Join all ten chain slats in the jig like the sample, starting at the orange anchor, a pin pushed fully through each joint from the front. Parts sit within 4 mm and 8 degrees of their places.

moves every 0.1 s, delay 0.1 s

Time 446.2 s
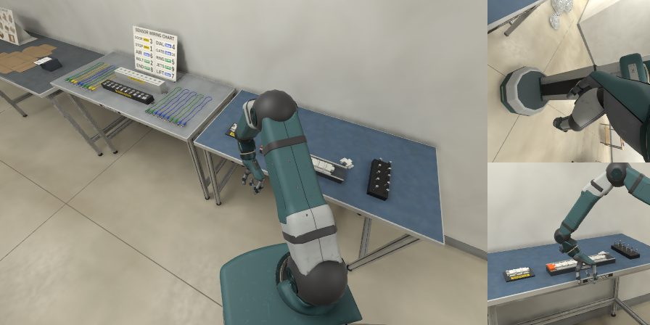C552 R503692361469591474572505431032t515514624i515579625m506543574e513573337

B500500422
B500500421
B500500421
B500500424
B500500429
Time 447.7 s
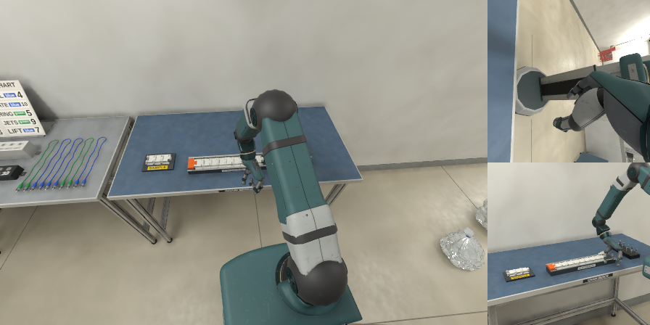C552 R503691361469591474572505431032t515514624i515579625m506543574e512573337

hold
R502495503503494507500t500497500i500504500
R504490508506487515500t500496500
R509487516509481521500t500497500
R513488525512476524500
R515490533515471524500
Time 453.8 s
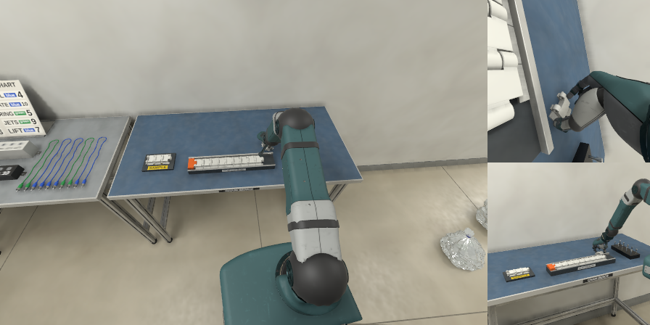C552 R529710440536590523447500585032t515514624i515580625m506543574e530593349

Rt500504500i500495500
Rt500504500i500495500
Ri500495500
Rt500504500i499500500
Rt500502500i500498500
Rt500501500m500500498
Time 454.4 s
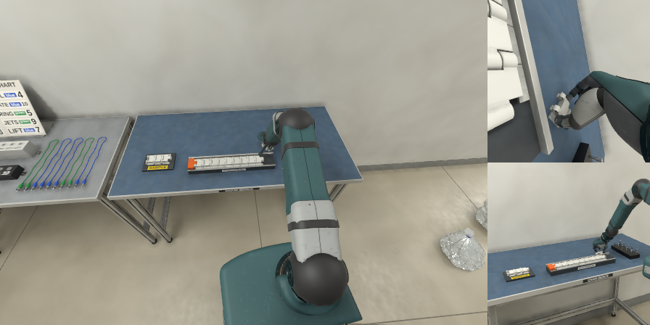C552 R529710440536590523447500585024t515519624i515574626m506543574e530593349

Rt500502500i500495500
R500502500m500500498
R500503500m500500498
R500503500t500503499
hold
hold
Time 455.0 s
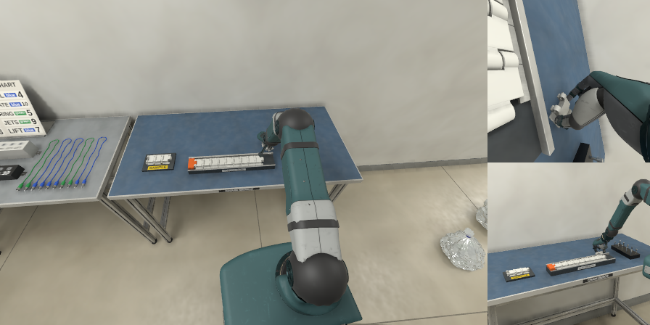C552 R529710440536590523447499585024t514519624i514573626m506543570e530594349

hold
R502501500496508506500t501507499i501494498
R503500501493516513500t501510499i502491498m500500497
R503500502492521517500t501509499i501492498
R503500502493522517500t502507499i501493499m500500497
R504500502495523517500t502508499m500500497
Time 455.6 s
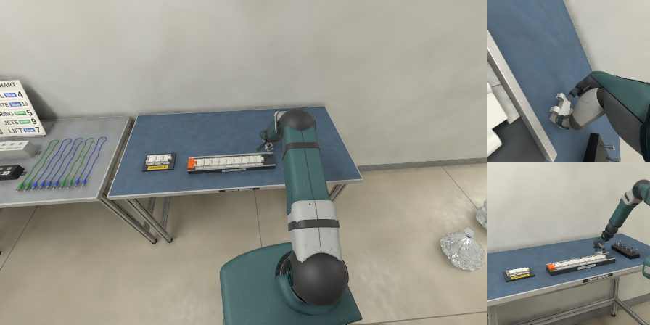C552 R529710440519598506472500596023t514520624i515572625m506543567e531595349

R504500501497524517500t502509499i501492499
R505501500499525518500t502510499i501491499m500501498
R504501500500524517500m500501498
R503500500501521515500i501490498
R503498500502517513500m500501498
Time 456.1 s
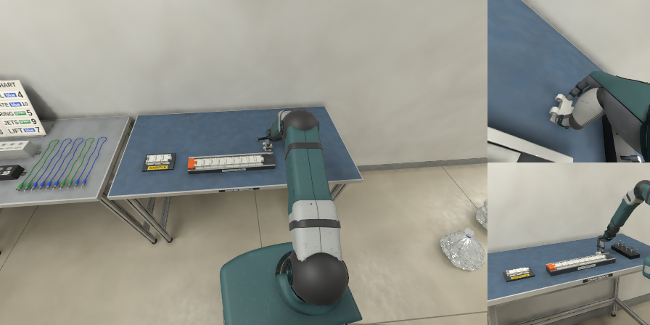C552 R529710440489599502515500599023t515520624i515573626m506544564e534595349

R502490499501510507500
R501479498
R500462492501498499500
R500450481501495496500
R499454463502491493500
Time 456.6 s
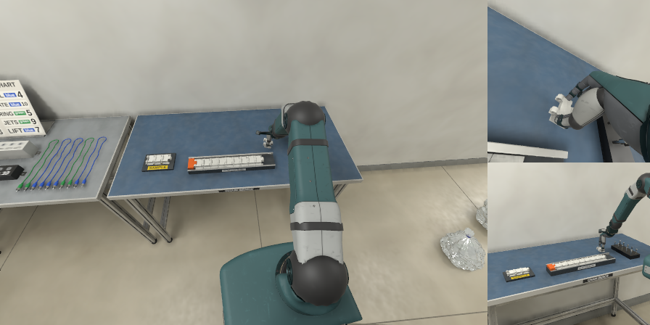C553 R530696436485599505521498598024t515520624i515572625m506545563e534581344

R499468447502488491500
R498492444501488491500
R498511450501489492500
R498522466501492493500
R499522482500494496500
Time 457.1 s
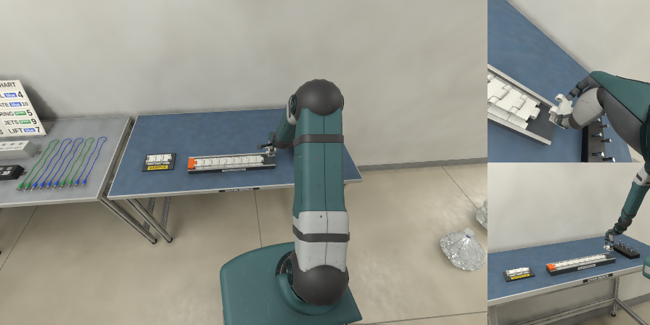C552 R530691413498600507503493600024t515520625i515572625m506545562e533566335

R499514493
hold
R500501500500500500500
R500500500
hold
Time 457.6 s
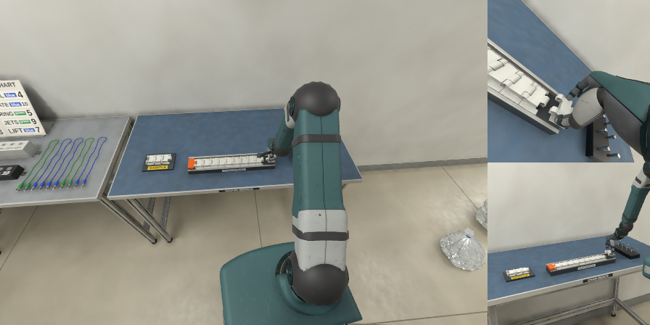C552 R530697410501600507499493600024t515520625i515572625m506545562e533568336

hold
hold
R500507501500501501500
R501513502500502501500
R501512503
R500508503
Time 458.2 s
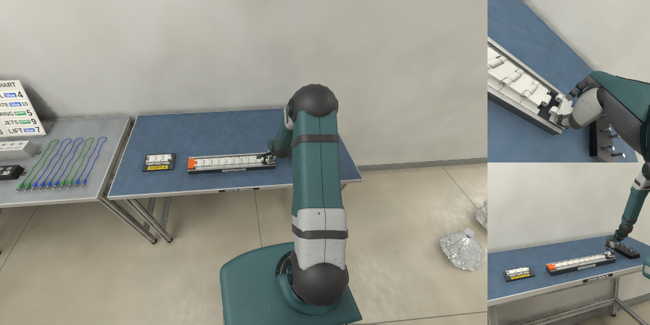C553 R530700411500600507501493600024t515520625i515572625m506545562e533571338

R500505501
R500504500500500500500
R499504500497500500500
R498503501494500501500
R495502500494500501500
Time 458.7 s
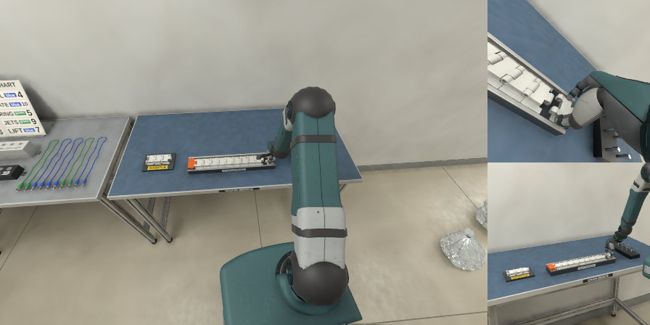C552 R529703411499600503501497600024t515520625i515572625m506545562e533573340

R493501499
R491500499500500501500
R490500499500500502500
R492500499
R496500500
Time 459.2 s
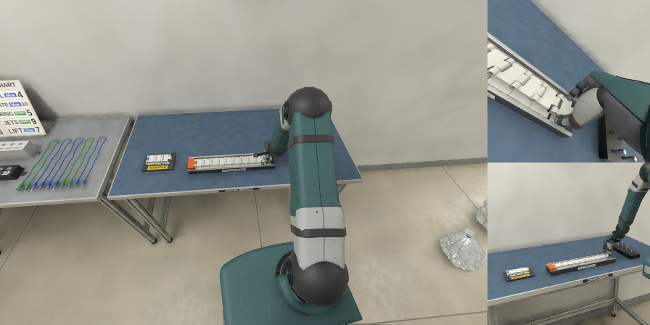C552 R525703411497600500501500600024t515520625i515572625m506545562e531573340

R498500500
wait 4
Rt500505499i501496499
Rt499500500i500499500
Rt500498500i500502500
R500499500t500496500i500504500
R500492500t500495500i500507500m500499503
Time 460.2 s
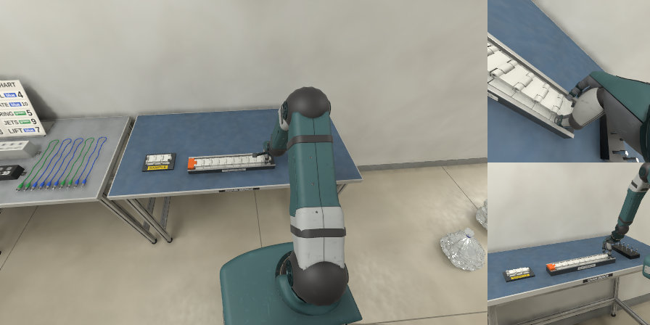C552 R524703411497600500501500600026t515518625i515573625m506545562e531573340

R502483500i500508500m500499506
R513475499501502500500t500498500
R527472498503505499500i500501500m500500506
R546477496504508499500m500500506
R561485495504511499500
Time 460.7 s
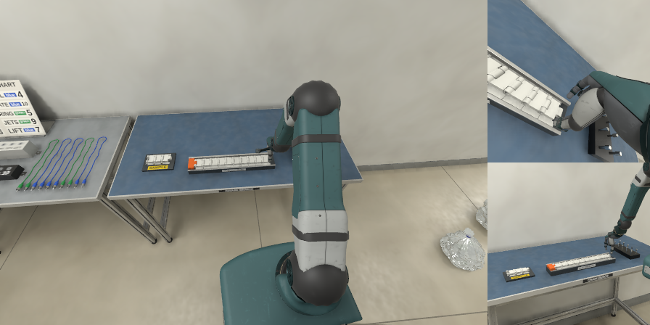C552 R532692410498600503506497600033t515514625i515580625m506544570e536564334

R567494495503512498500m500500503
R565500496503511498500
R556506496503509498500
R547509496503508498500
R534511497503505498500
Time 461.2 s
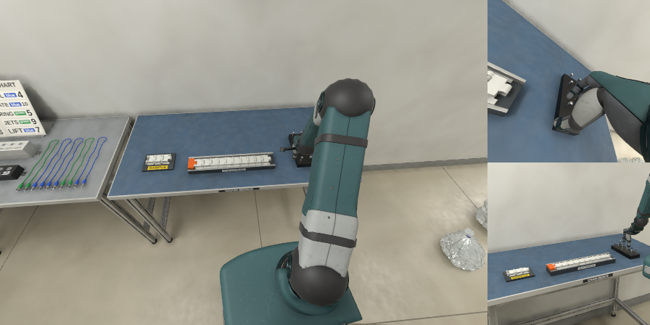C552 R563691408501600509524491597033t515514625i515580625m506544574e550565332

R522512498502503498500
R511508499
hold
hold
hold
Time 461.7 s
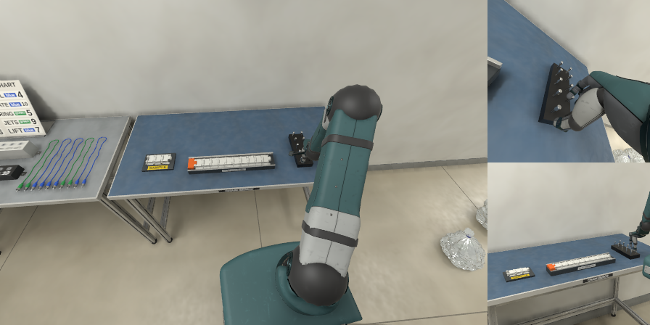C552 R571695408504599512528488595033t515514625i515580625m506544574e553568334

hold
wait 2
R498501503t500505500i500495500
R497502505
R498503504t500505500i500495500
R499504502500500500500t500504500i500496500
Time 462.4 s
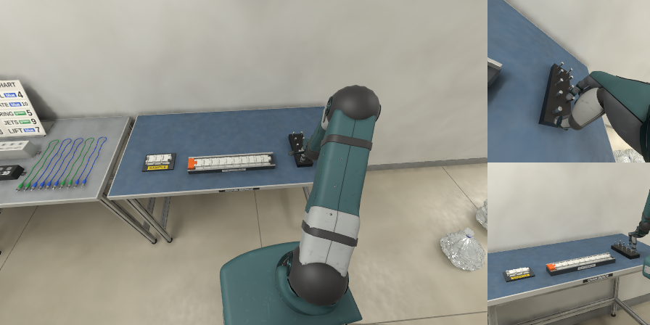C552 R570695409503599512528488595026t515518625i515575625m506544574e552569334

R499504500t500504500i500496500
R499505499t500504500i500496500
R500505500t500505500i500496500
R500506500t500505500i500496500
R500506500t500505500i500496500
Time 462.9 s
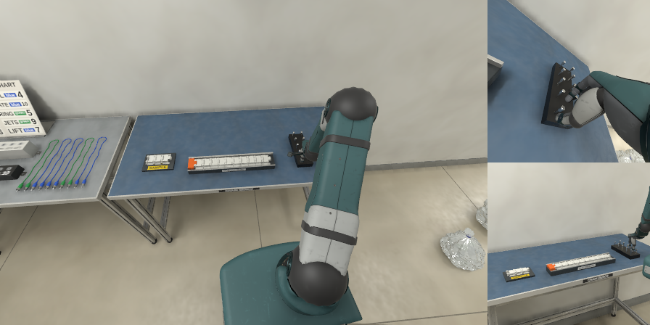C552 R570698409503599512528488595018t515524625i516569625m506544574e553571335

R500506500t500505500i500496500
R500504500t500505500i500496500
Rt500505500i500496500
Rt500505500i500496500
Rt500505500i500496500
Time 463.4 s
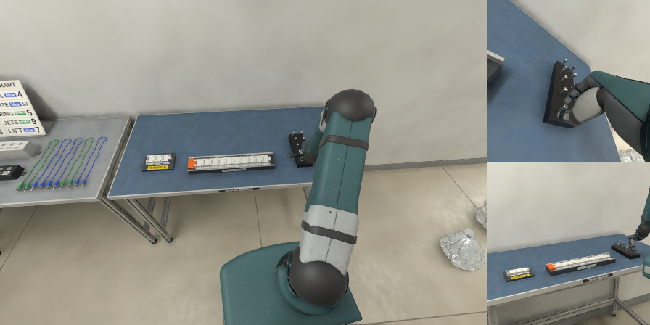C552 R570700409503599512528488595006t515532625i516563625m506544574e553572336

Rt500505500i500495500
Rt499505500i500495500
Rt499505500i500495500
Rt500502499i500498499
Rt501506498i501495498m500500498
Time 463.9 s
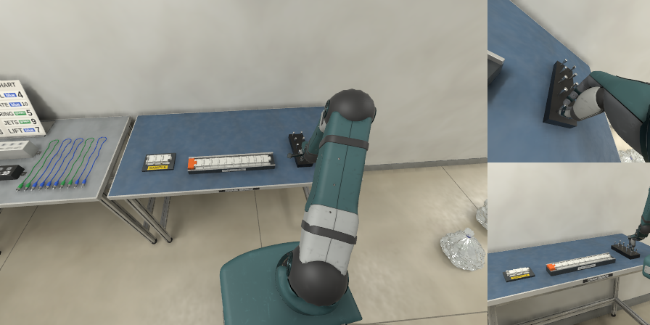C552 R570700409503599512528488595000t515537625i516559626m506544574e553572336

Rt501507497i501493497m500500497
Rt501508498i501493498m500500497
Rt501507498m500500497
R500498500m500500497
R500490500m500500497
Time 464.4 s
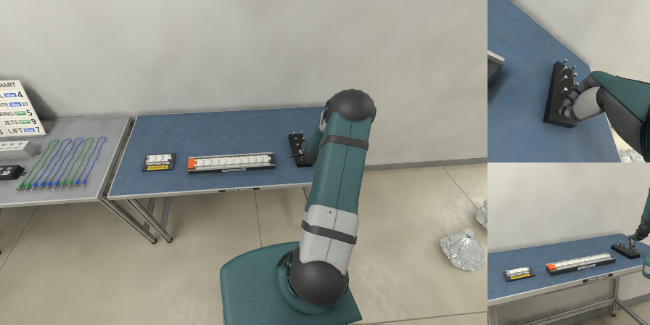C552 R570700409503599512528488595000t515537625i516558625m507544570e553572336

R498480500500498499500
R488474499499491493500m500500497
R474472497499481487500
R451477495499471481500
R431484492499463477500m500500498
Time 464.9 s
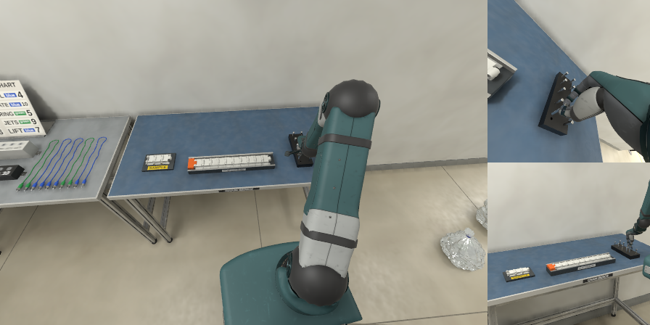C552 R559687408518598513500486599000t515537625i516558625m507544566e545562331

R421490490501460476500
R417493487502460476500
R415496485503461478500
R415499484505462479500
R416501482507462479500
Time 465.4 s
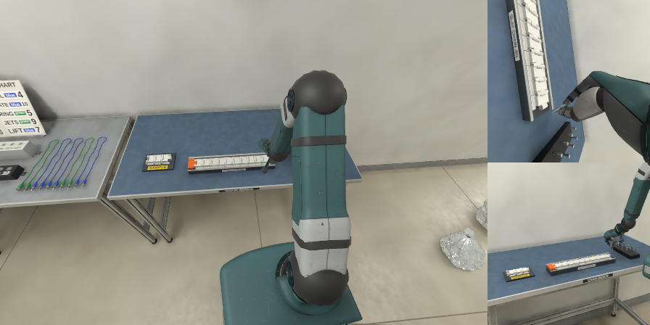C552 R519683402540583540431498573000t515537625i516558625m507544565e525558327

R416502481508462479500
R417503479509463480500
R418505478510463480500
R419507477512464480500
R420509476514464481500
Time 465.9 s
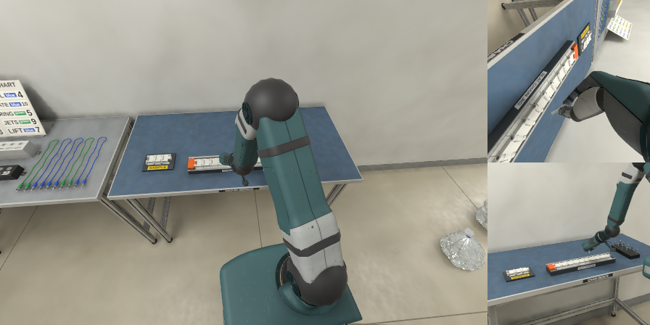C552 R477684394527558577404524516000t516537625i516558625m507544565e504561324

R423511475516465481500
R427513476517467482500
R438516479517471484500
R451517482515476486500
R468517487513482489500
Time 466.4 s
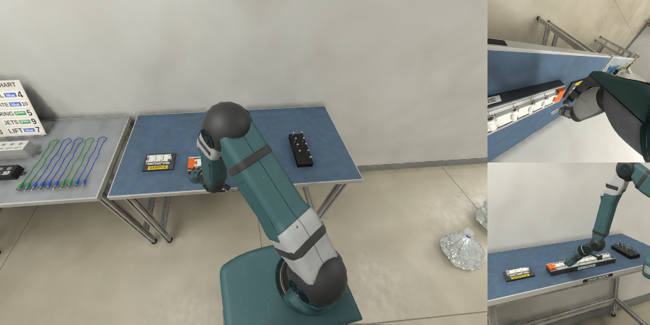C552 R443690384492529596419555477000t516537625i516558625m507544565e486572321

R482515492510488492500
R491510496505494496500
hold
hold
hold
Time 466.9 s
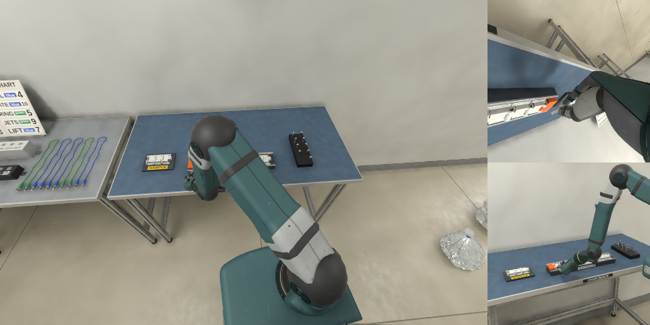C552 R437694382483521596426563474000t516537625i516558625m507544565e481577322

R500500499
hold
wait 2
R499512501508502512500
R499523501515503522500
R500528501511502516500
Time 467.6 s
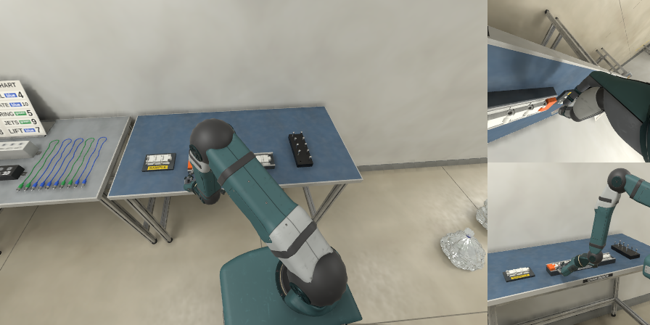C552 R437697382483512598420556479000t516537625i516558625m507544565e480581323

R500524503
R500515503502500500500
R500507504501500498500
R500503506500500497500
R499500507500500497500
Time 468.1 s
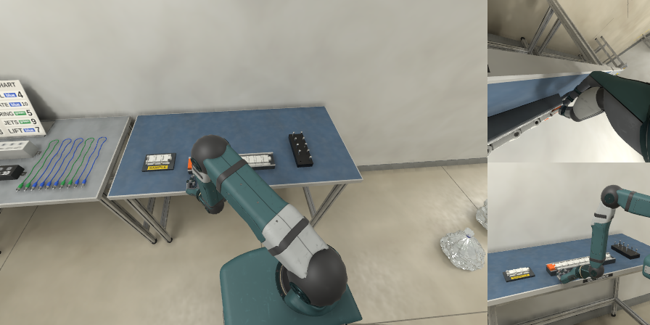C552 R437705385484504599416551484000t516537625i516558625m507544565e477597328

R499499507500500497500
R500500507500500497500
R500500508500500497500
R500500508500500497500
R500499506
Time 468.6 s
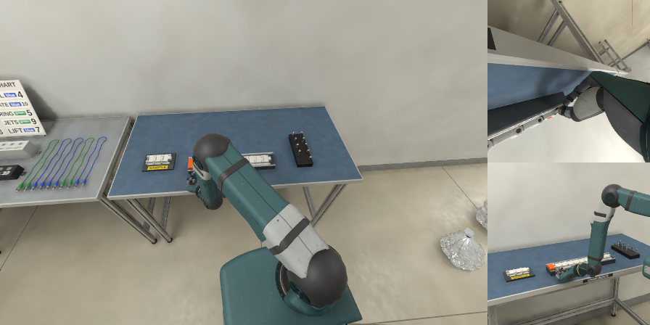C552 R436705388484504599418555484000t516537625i516558625m507544565e478596328

R500500503500500499500
hold
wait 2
Rt500503499i500497499
Rt500501500i500499500
Rt500498500i500502500
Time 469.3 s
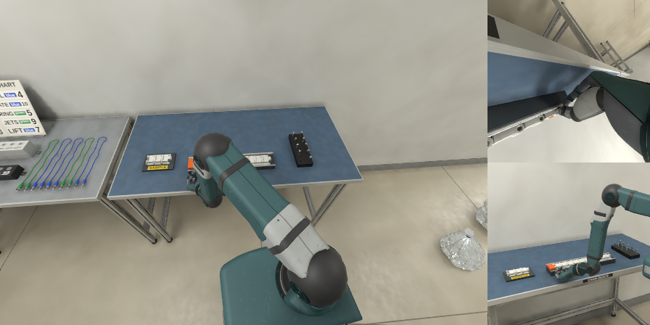C552 R436705389484504599419557484000t515537625i516558626m507544565e478596329

Rt500496500i499504500
Rt500496500
Rt500496500m500500501
Ri500501500m500498503
Rm500497504
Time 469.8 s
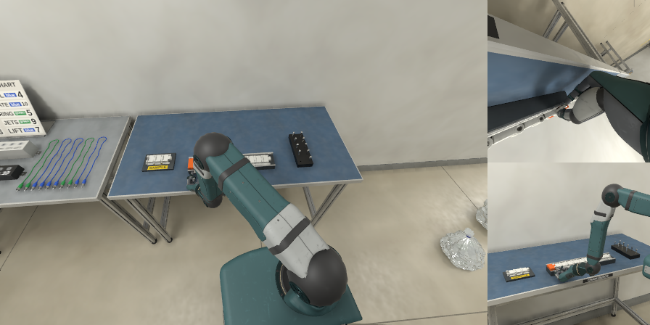C552 R436705389484504599419557484006t515532625i515562626m507544566e478596329

Rm499500507
hold
Rm500501504
hold
R500500498m500500502
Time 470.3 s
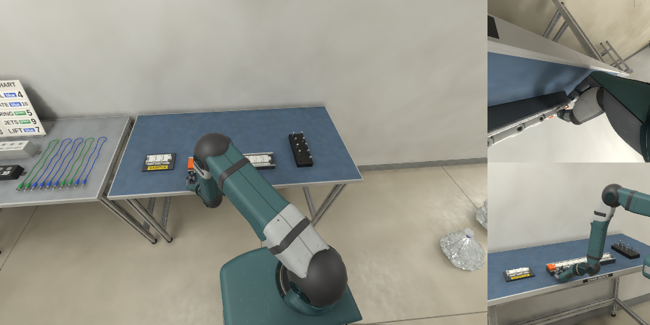C552 R436705389484504599419557484006t515531625i515563626m506543573e478596329

R501500494500499500500
R501500491
R501499491500499500500
R502498493499498495500
R504496497497496486500
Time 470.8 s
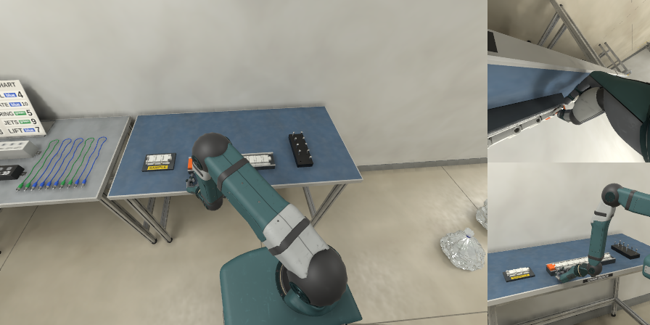C552 R437705386482506598421559482006t515531625i515563626m506543574e478594327

R505493500495495480500
R506492501493494478500
R505493502494495482500
R502496505497497491500
R500499507500500498500
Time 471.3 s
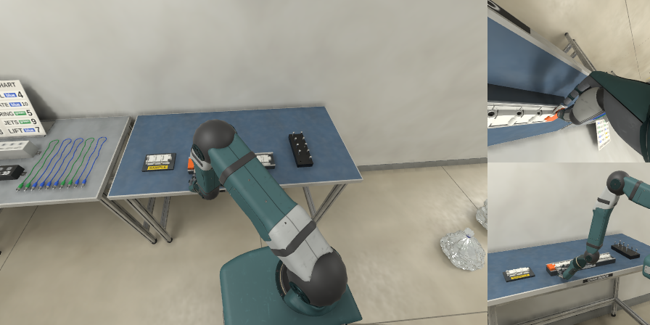C552 R439702386477520595444578470007t515531625i515563626m506543574e481583325

R500500508501502502500
R500500508502502503500
R500499508
R499498509501501501500
R499498509
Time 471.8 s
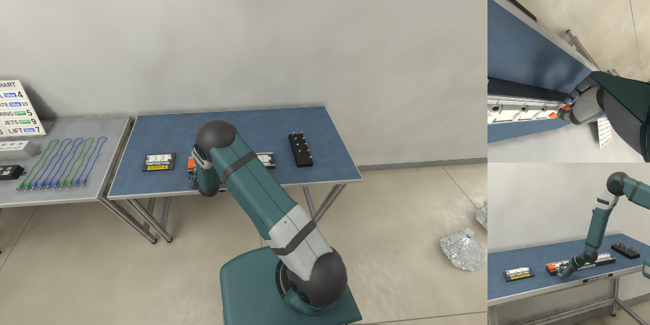C552 R439702390479517596441577473007t515531625i515563626m506543574e482584326

R500499507500500499500
R500499505
hold
hold
hold
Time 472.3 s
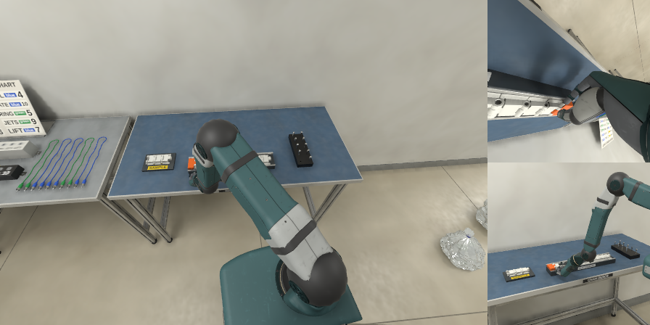C552 R438702393479517596442577474006t515531625i515563626m506543574e482585327

hold
hold
hold
R501500501
hold
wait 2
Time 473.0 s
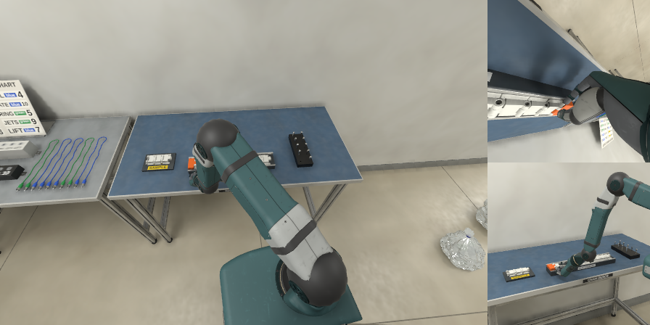C552 R439702393479517596442577474007t515531625i515563626m506543574e482584327

R501491494t500492500i499508500
R504482488499500501500i499510499
R515475493493509507500i500507500
R529473504487519514500i500502500
R547477514484528518500
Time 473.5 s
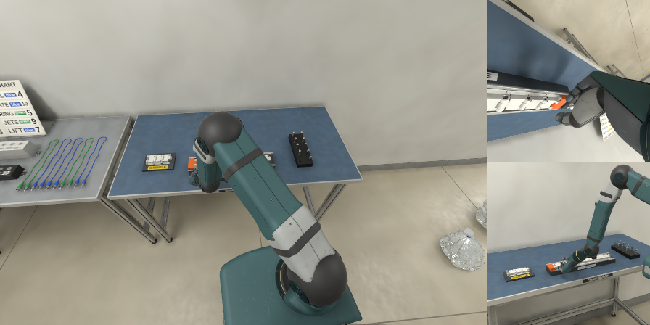C552 R445692391490525596431568475018t515524625i515571625m506543575e487574324

R562483518483532520500
R569488519484534520500
R572491519485535520500
R574493519487535520500
R575494519489535520500
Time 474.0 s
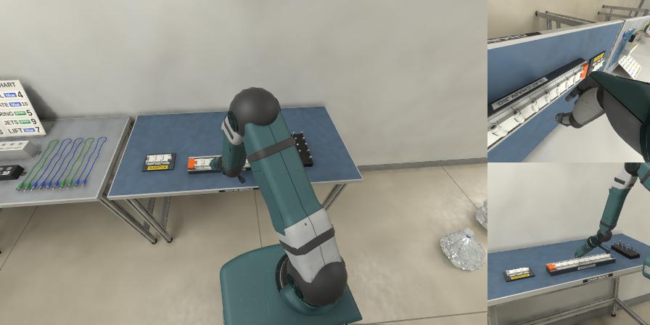C552 R481687399530554578407534512018t515523625i515571625m506543575e505564327

R575496517491535519500
R577497517492535519500
R578498516493536520500
R578498514495536520500
R579500512496536520500
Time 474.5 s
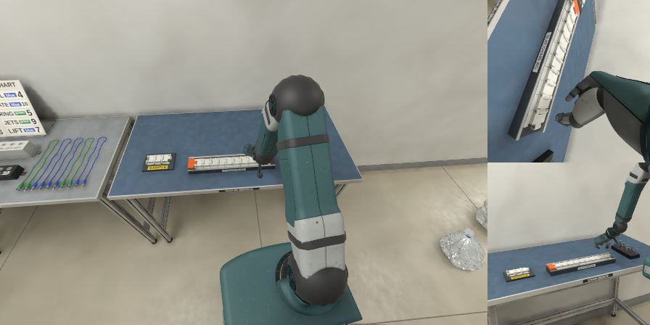C552 R520686405545578543425507566018t515523625i515571625m506543575e525561330

R581501511497537521500
R581502509498538521500
R581504507500538522500
R578506505501537521500
R573507504502535520500
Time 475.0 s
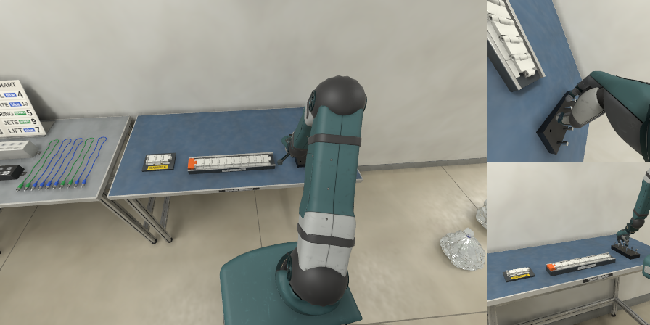C552 R556688408531594516478491597018t515523625i515571625m506543575e541562331

R563509502503532519500
R549511501504527516500
R533512500503520513500
R521510499503515510500
R511506499502508505500
